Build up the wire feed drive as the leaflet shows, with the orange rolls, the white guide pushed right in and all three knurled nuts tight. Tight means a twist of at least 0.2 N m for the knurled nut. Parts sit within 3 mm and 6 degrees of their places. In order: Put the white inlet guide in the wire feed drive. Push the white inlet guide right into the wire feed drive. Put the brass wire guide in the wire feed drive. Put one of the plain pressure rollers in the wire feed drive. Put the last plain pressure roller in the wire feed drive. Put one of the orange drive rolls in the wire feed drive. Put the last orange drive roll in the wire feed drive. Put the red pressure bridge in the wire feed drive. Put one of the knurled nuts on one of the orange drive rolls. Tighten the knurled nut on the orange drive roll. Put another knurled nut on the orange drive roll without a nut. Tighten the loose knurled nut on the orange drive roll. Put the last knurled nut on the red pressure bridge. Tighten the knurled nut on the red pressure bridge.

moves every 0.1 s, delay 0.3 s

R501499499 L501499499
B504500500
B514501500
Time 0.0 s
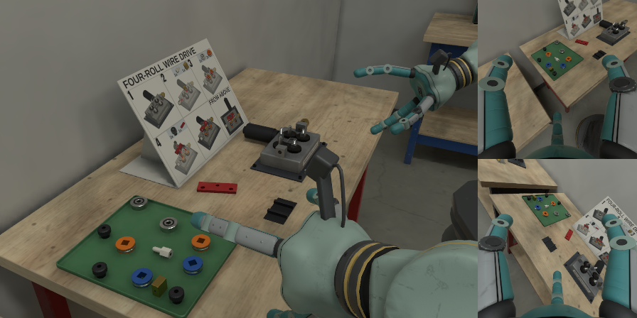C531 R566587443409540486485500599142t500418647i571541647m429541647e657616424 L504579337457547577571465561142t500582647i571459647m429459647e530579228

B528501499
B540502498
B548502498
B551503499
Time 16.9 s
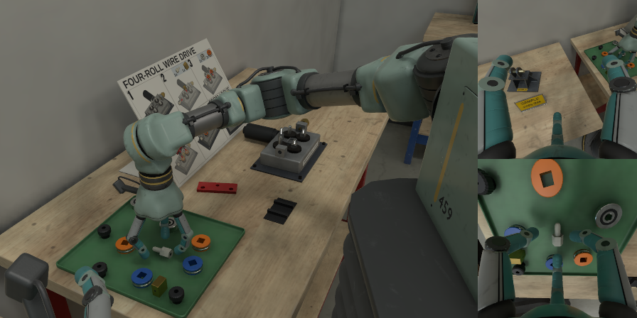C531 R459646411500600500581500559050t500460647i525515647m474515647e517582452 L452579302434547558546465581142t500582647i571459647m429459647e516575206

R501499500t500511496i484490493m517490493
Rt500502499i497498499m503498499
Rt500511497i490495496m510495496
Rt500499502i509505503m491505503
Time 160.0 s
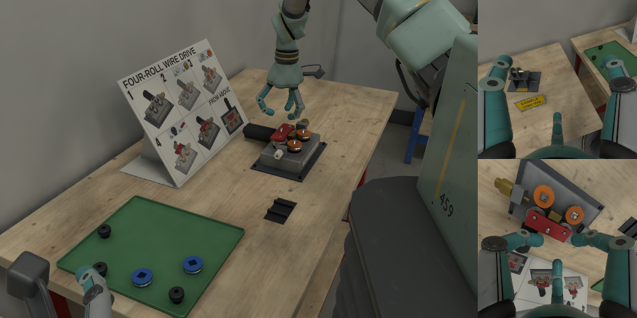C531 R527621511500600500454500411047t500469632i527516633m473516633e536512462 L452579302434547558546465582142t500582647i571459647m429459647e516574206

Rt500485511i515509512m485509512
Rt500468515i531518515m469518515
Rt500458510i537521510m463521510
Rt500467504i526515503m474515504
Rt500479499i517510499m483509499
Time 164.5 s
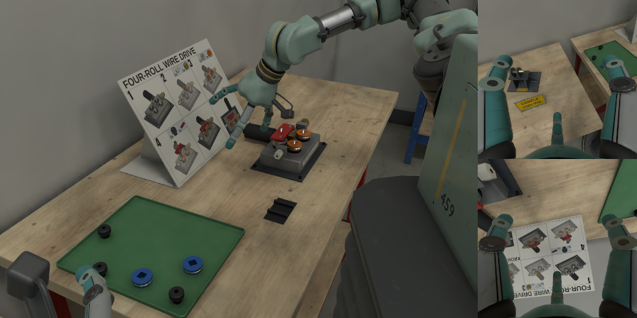C531 R495611477456587521415467458142t500418647i571541646m428541647e588538476 L452579302434547558546465582142t500582647i571459647m429459647e516574206

R498490482500495499500
R499492487
R499494491500497500500
hold
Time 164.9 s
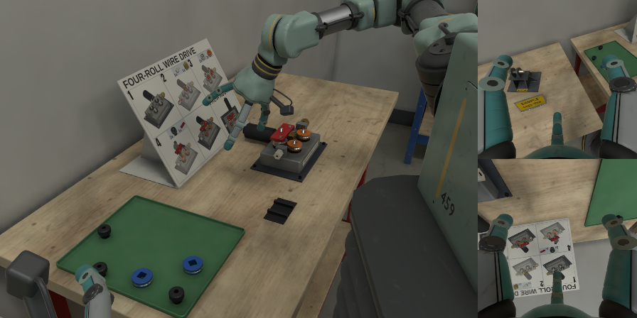C531 R494607468457589516418469453142t500418647i571541646m428541647e586541477 L452579302434547558546465581142t500582647i571459647m429459647e516574206

R501497497500499500500
hold
hold
hold
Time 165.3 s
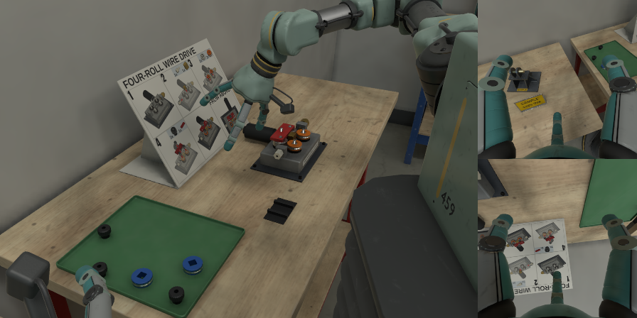C531 R493605465457589515419469450142t500418647i571541646m428541647e585542477 L452579302434547558546465581142t500582647i571459647m429459647e517574206

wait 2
R499499492502496499500t500508500i492495501m508496500
R496499483503492497500t500512500i489494501m511494500
R492499468507482494500t500511500i490494500
R488498456510473490500t500509499i491495499m508496499
R483498441515461487500t500506499i492495499m509495499
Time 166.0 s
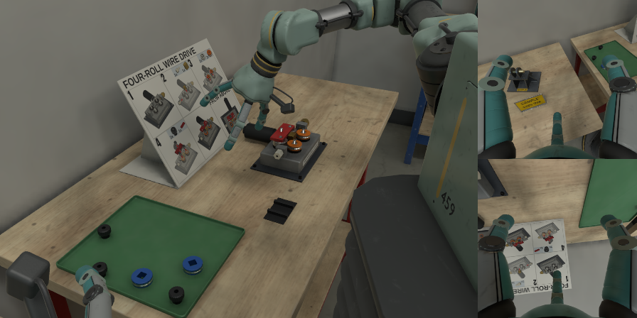C531 R493605464457589515420470449139t500422647i567538647m433538648e585542477 L452579302434547558546465582142t500582647i571459647m429459647e517574206

R480498430518452486500t500505500i491495500m509495500
R478500422523446489500t500506500i490494500m510494500
R478501418525443493500t500507500i489494500m510494500e413535484
R478504417525441495500t500508500i490494500m510494500e412532477
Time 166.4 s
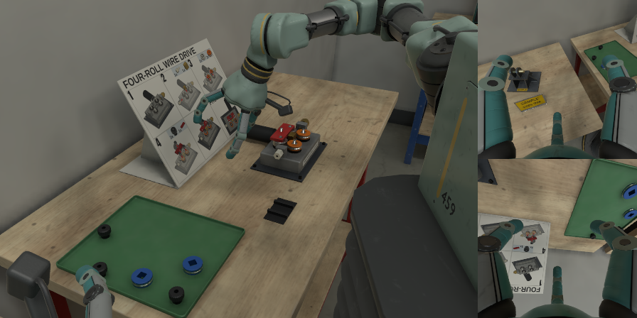C531 R489605451462592513436484425112t500434646i555531647m445532647e575546478 L453579302434547558546465582142t500582647i571459647m429459647e517574206

R478507417523440494500t500508500i490494500m510494500e411527469
R478511418521439493500t500508500i490494500m510494500
R479516419518439491500t500508500i490494500m510494500
R479524422515438487500t500508500i489494500m511494500
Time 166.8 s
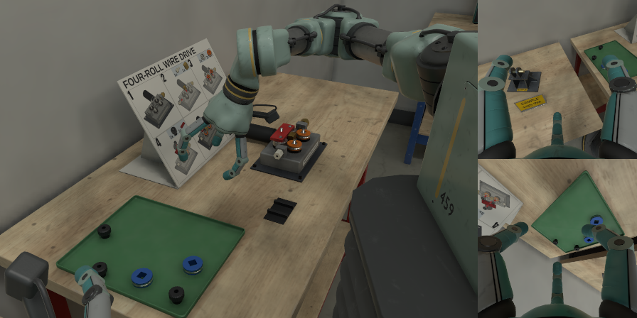C531 R482606427463592513489510401089t500442647i543525647m456525647e550557475 L452579302434547558546465582142t500582647i571459647m429459647e516574206

R479532425512438483500t500511500i489494500m511494500
R481543432509440480500t500512500i495497500m506497500
R483551441507444478500t500512500i496497500m505497500e457544447
R488556456504453477500t500512500i498499500m503498500
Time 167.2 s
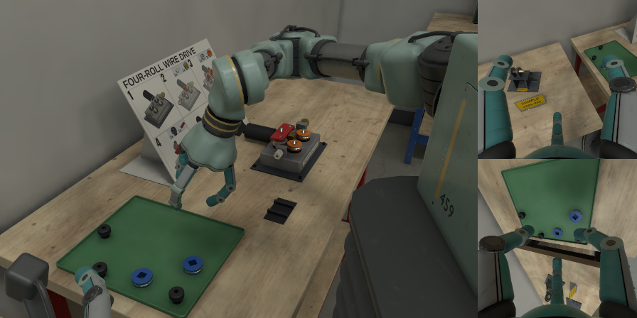C531 R475612403466594508552526418065t500452647i531518647m468519647e526565463 L452579302434547558546465582142t500582647i571459647m429459647e516574206

R492556471502463478500t500501500i495498499m505497499
R496548484500475483500t500504498i491495497m509495497
R499537493499486489500t500501500i499499500m501499500
R501523498t500507499i496498499m504498499
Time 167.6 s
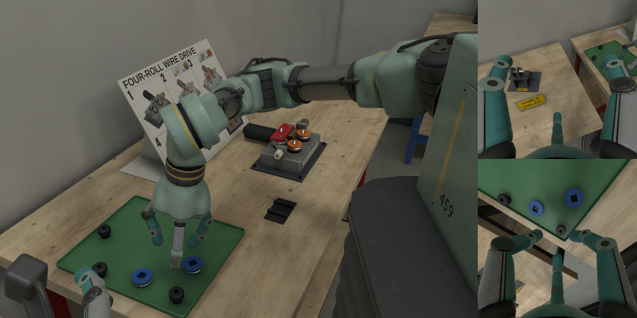C531 R470627385487599501592512462046t500467647i526515647m474515647e510576448 L452579301434547558546465582142t500582647i571459647m429459647e516574206

R501511500500497498500t500501501i504503501m496502501
Rt500501500i500501500m500500499
Rt500500501i504502501m496502501
hold
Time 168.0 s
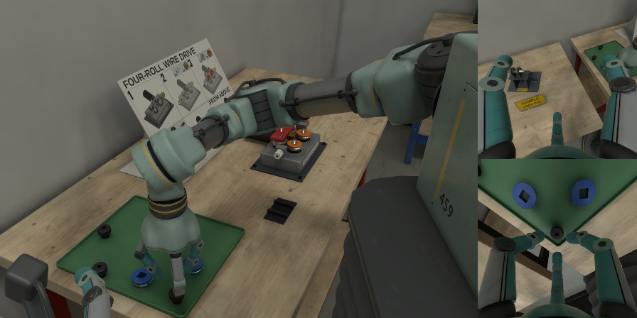C531 R469639382500600500597500478037t500470646i521512646m478512646e508584441 L452579302434547558546465581142t500582647i571459647m429459647e517574206

hold
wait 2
R502499501
hold
hold
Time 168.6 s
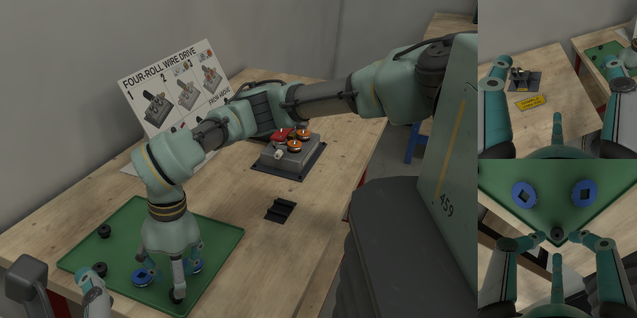C531 R469639382500600500598500479042t500471647i525514646m475514647e508585440 L452579301434547558546465581142t500582647i571459647m429459647e517574206

R501504502
R500508503
R500514503500501500500
R500517503
R501516502
R501514502
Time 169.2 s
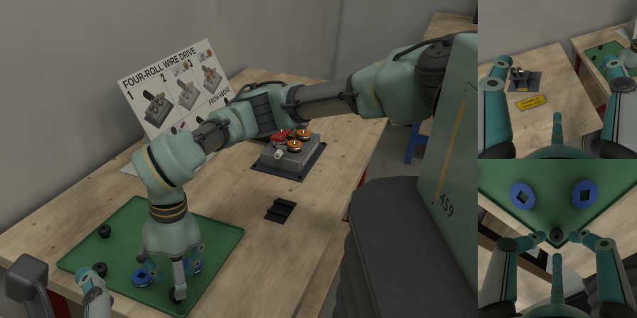C531 R469641383500600500598500479042t500471647i525514646m475514647e509586440 L452579301434547558546465581142t500582647i571459647m429459647e517574206

R501510501
R501506500t500505500i497498500m504498500
R501503500t500509500i493496500m507496500
Rt500508498i491495497m509495497
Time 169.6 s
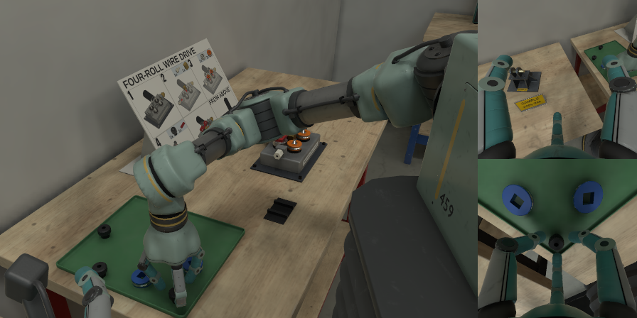C531 R469646383500600500598500478042t500471647i525514646m475514647e510589440 L452579302434547558546465581142t500582647i571459647m429459647e517574206

Rt500503500i498499500m502499500
Rt500504500i497498500m504498500
hold
Ri497498501
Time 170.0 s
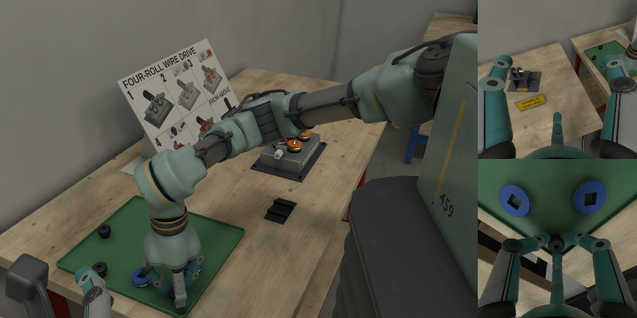C531 R469648383500600500598500478027t500479646i518511645m481511646e511590440 L452579302434547558546465581142t500582647i571459647m429459647e517574206

Rt500507497i492496496m508495496
Rt500513493i484491491m516490490
Rt500513493m517490490
Rt500511495i488493493m514491492
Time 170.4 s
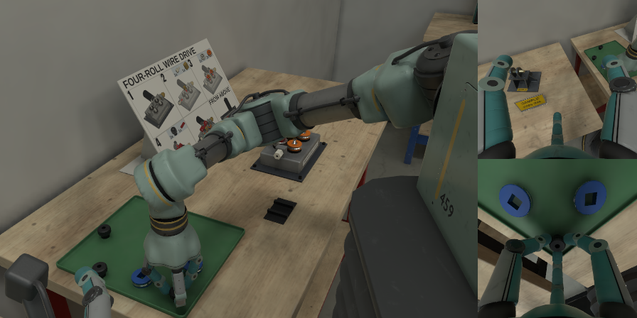C531 R469648383500600500598500478024t500480647i517510647m482511647e511590440 L452579302434547558546465581142t500582647i571459647m429459647e517574206

R501498500t500511495i487492493m515491492
R501490500t500512494i485491492m516490491
R501480501t500513494
R503463504500500502500e495481508
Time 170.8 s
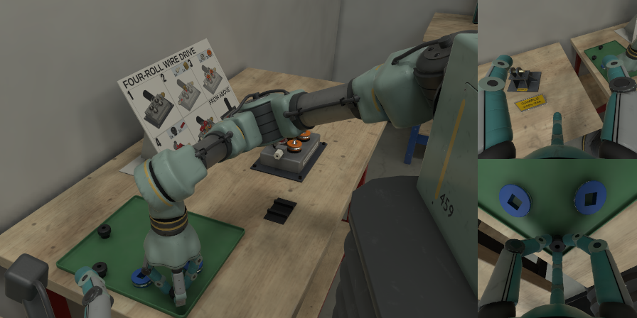C531 R469648383500600500598500478021t500482646i516509645m484510646e511590440 L452579302434547558546465581142t500582647i571459647m429459647e517574206

R506450509500500505500
R513443525500501509500
R522445543501502512500
R531456562502503513500t500514493i483490490m518489489
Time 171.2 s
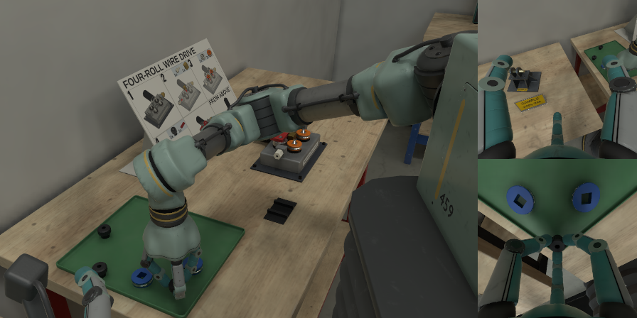C531 R469642384499600500598501478021t500482646i516509645m484510646e510588441 L452579302434547558546465581142t500582647i571459647m429459647e517574206

R537469574504504513500t500516492i480489488m520487487
R540483580505505512500t500518490i478488486m523486485
R541491582507505510500t500513494i485492491m516490491
R541496582508506508500
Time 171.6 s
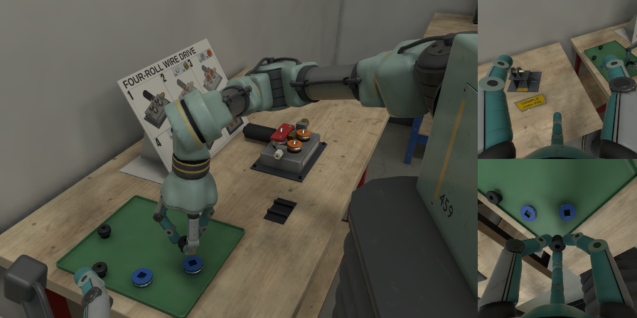C531 R475626396487599501596513476021t500482646i516509645m484510645e516577453 L452579301434547558546465581142t500582647i571459647m429459647e517574206

R542497582509506506500i485491491m517490490
R543498582510506504500t500514493i484491491m517489490
R544498581510506503500
R545498580511506502500
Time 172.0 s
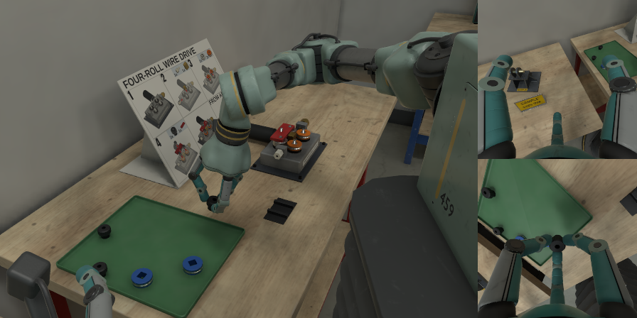C531 R486623421477597509593525472021t500482646i516509645m484509645e541570469 L453579302434547558546465581142t500582647i571459647m429459647e517574206

R546498579510506501500
R547498579508507498500
R548498579505507495500i484490491
R549498579501506493500
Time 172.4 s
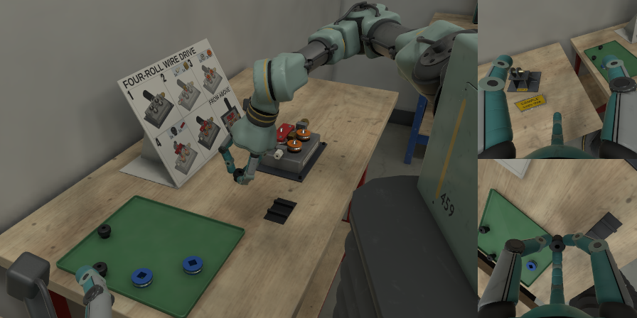C531 R499623446475595520590531469021t500482646i516509645m484509645e565555477 L453579302434547558546465581142t500582647i571459647m429459647e517574206

R550498579497506491500e540457489
R550497579492506489500e533465489
R549497578487505488500t500515492i482490490m519489489e522479492
R546499573482504488500e512492496
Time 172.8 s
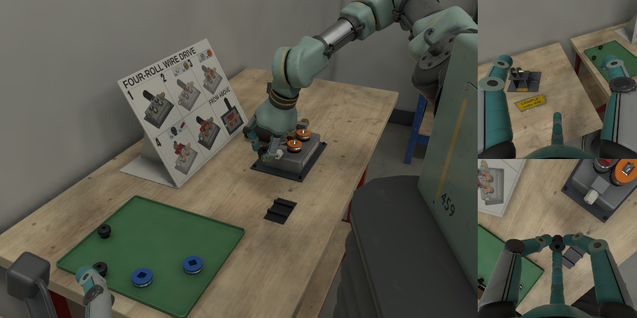C531 R514624470481595526589528464021t500482646i516509645m484509645e583538477 L452579302434547558546465581142t500582647i571459647m429459647e516574206

R539501565479503490500
R528508547482501493500t500514493i484490490m518489489
R518513529487500496500i483490490m518488489
R509511513t500515493
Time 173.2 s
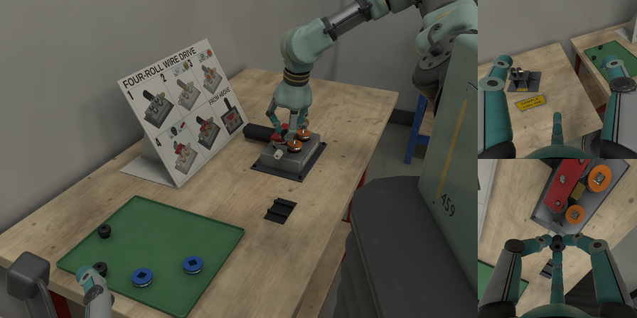C531 R529624493495599514589511456021t500482645i516509645m484509645e591529474 L453579302434547558546465581142t500582647i571459647m429459647e516574206

Rm519488489
R503501500500500500500
R502499499
hold
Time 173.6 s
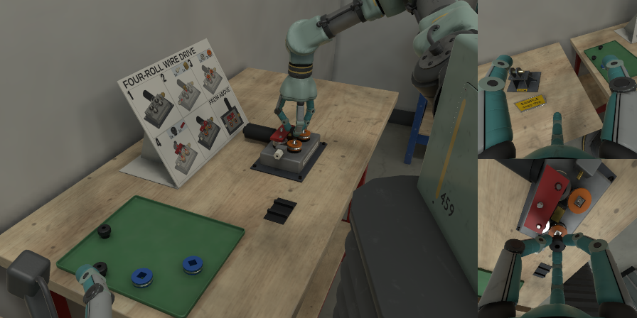C531 R535627503500600500589500455021t500482646i516509645m484509645e590533475 L452579302434547558546465582142t500582647i571459647m429459647e516574206

hold
Rm518489490
hold
hold
R501499498
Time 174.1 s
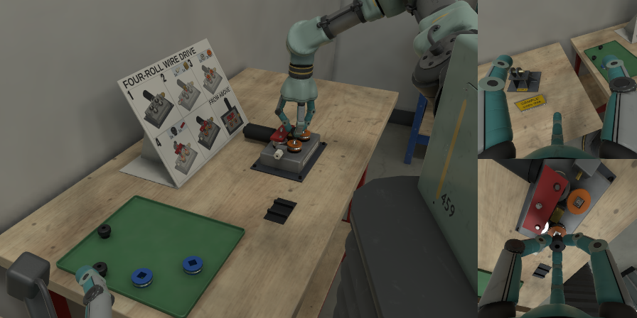C531 R535628503500600500589500455021t500482646i516509645m484509645e589533475 L453579302434547558546465582142t500582647i571459647m429459647e516574206

hold
R501499498t500514493i484490491
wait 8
R500499498501500500500
R500501498
R500503498
R501505498501500499500
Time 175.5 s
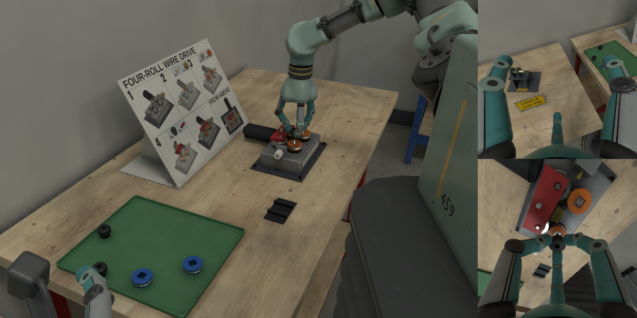C531 R535628503500600500589500455021t500482646i516509645m484509646e589533475 L452579302434547558546465582142t500582647i571459647m429459647e516574206

R501506499
R501506499
R501506499
R501505499
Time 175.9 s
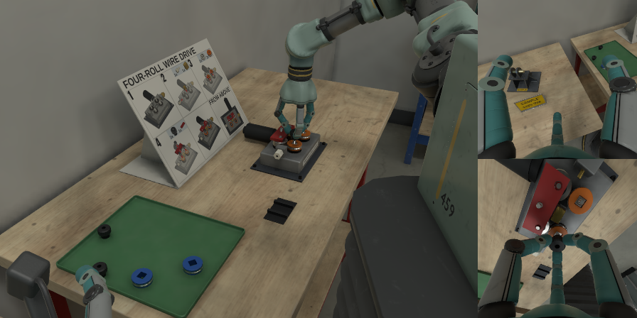C531 R535629503500600501589500455021t500482646i516509645m484509646e589533475 L452579302434547558546465582142t500582647i571459647m429459647e516574206

hold
Rt500515492i482490490m519488488
Rt500518491i479488488m522487486
Rt500520489i477487485m524485483
